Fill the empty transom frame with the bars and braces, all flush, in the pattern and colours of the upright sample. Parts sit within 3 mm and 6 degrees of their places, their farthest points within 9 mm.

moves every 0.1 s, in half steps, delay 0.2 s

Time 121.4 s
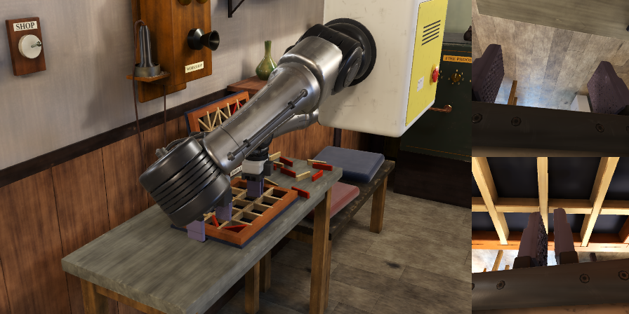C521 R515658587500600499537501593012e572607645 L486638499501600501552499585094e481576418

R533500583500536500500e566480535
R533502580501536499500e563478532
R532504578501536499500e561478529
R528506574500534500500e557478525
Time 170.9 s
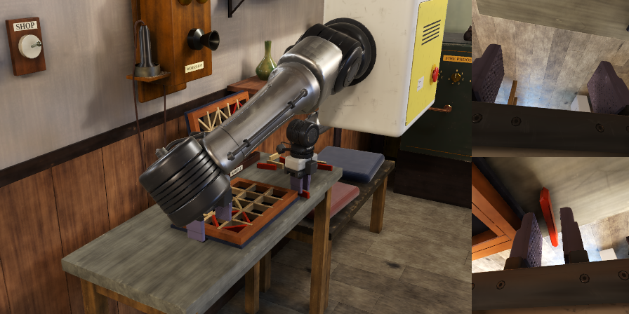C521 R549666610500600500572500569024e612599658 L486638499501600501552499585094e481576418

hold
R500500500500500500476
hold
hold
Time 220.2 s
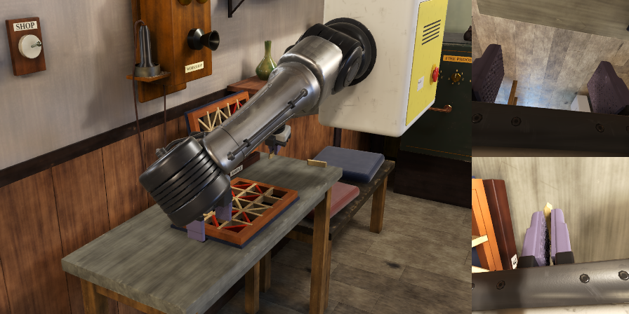C521 R534653662506588548590515460007e610601657 L486638499501600501552499585094e481576418

R480502387499472493500e459534469
R480502387499472493500e455534465
R481500386502472493500e451536463
R481500386502470493500e447536459
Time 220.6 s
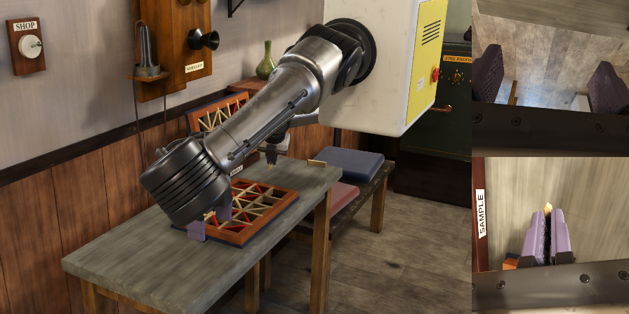C521 R530653638501588548597510480007e603608651 L486638499501600501552499585094e481576418

R481500388502470493500e446534454
R480500390502472493500e441530451
R481502391503474495500e421508468
R483510405502476496500e413488483
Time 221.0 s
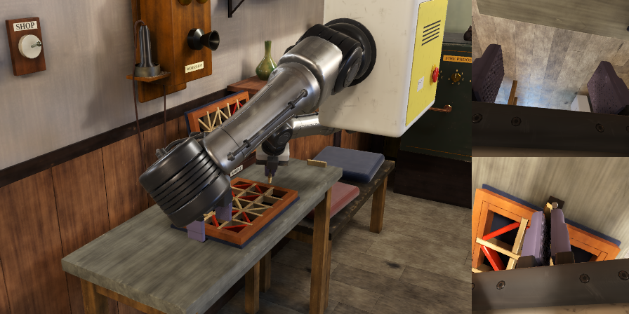C521 R526653614495587549600505502007e592615643 L486638499501600500552499585094e481576418

R486514424502480496500e424486484
R493518450502486496500e450492486
R497518473500492497500e472494493
R499512490
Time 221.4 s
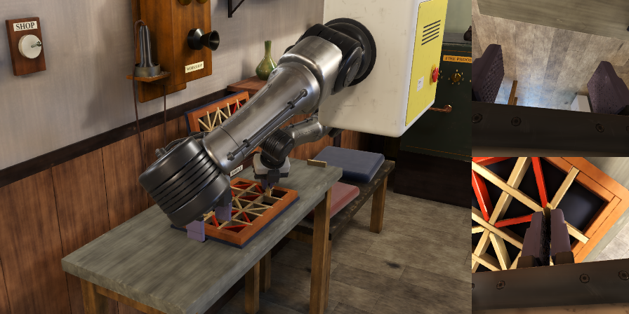C521 R522655593489586549598501519007e575615637 L485638499501600501552499585094e481576418

hold
hold
hold
R500508500500500497500
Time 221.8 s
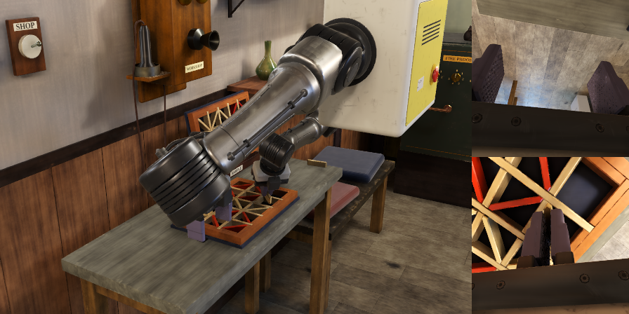C521 R521657590488586549597500523007e571615636 L486638499501600501552499585094e481576418

R501512499502500496500
R502510496
R502504493499500499500
R502504496492500497500
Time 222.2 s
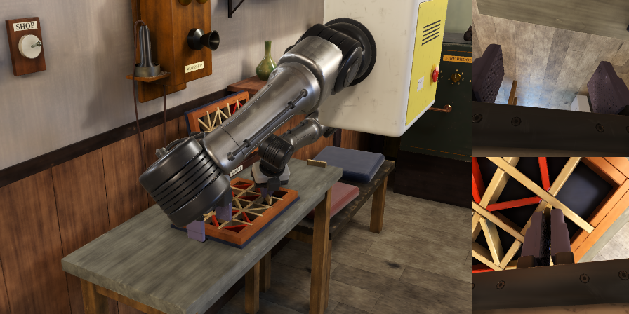C521 R522658590490586550597498523007e571615635 L486638499501600501552499585094e481576418

R500506500486500496500
R500512500487500498500
R500516500
R500520500
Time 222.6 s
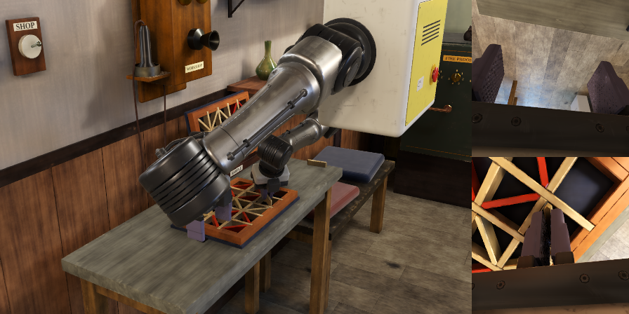C521 R522660589492589545597498523007e573615635 L485638499501600501552499585094e481576418

R501522499
R501522499
R503518497499500499500
R501510499
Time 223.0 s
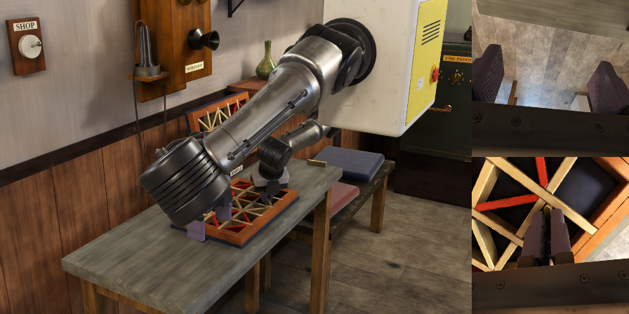C521 R522663589492590543597498523007e574616635 L486638499501600501552499585094e481576418

R500504500500500500500
hold
hold
R500502500
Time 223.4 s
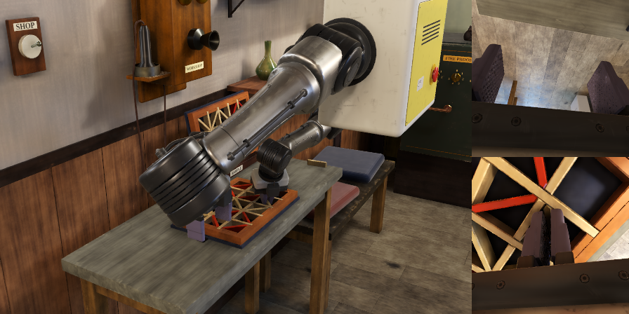C521 R522664589492590543597498523007e574616635 L486638499501600501552499585094e481576418

hold
R500502500500500500510
R500502500500500500503
hold
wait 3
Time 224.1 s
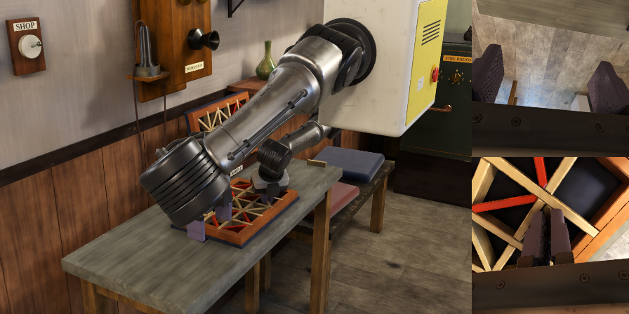C521 R522664589492590543597498523009e574616635 L486638499501600501552499585094e481576418

hold
R500474500e491490508
R504452504500498500500e491484516
R515458526496492498500e515476538
R532478552492484497500e545468559
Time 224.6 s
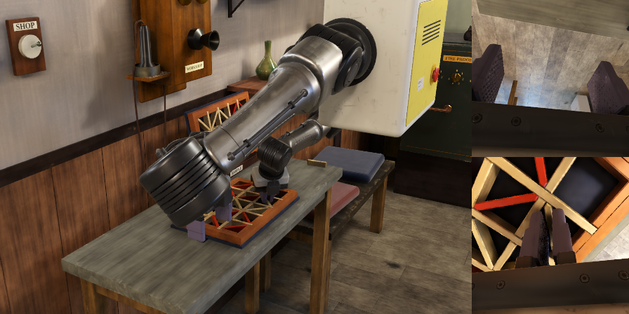C521 R522661589492590543597498523009e574616635 L486638499501600501552499585094e481576418

R547492574489478496500e569454578
R553498584489474496500e583444581
R554500585488474495500e590434578
R554500585488474495500e594428569
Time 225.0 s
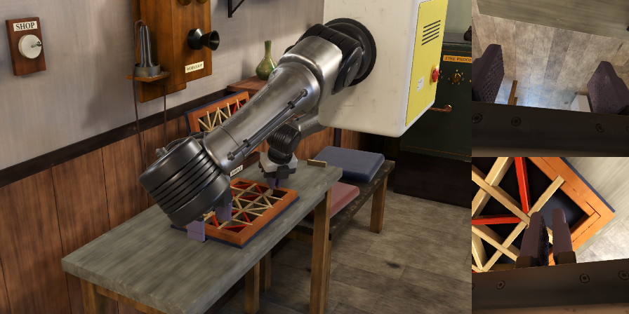C521 R529656601488593536594498535009e582609647 L486638499501600501552499585094e481576418

R554502585489472494500e594424561
R556502587489472494500e592422549
R554500585488474492500e588422539
R556500584488474492500e583422530
